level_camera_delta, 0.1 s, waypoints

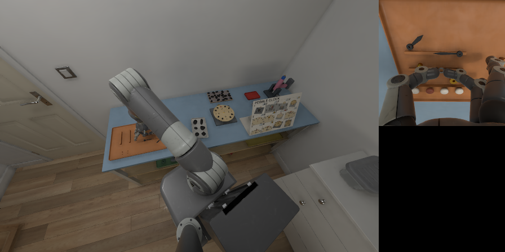R -328 891 509, 0 100 0, -98 0 -20, 8, tips 0 -18 158, 30 105 171, 0 14 160, -30 106 171. Base. Head -34 57. Camera 939, 0 83 55, 100 0 0

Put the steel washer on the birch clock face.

R552476517500501500492t500503499i500500500m500495498r500501499 B500500500 E500500
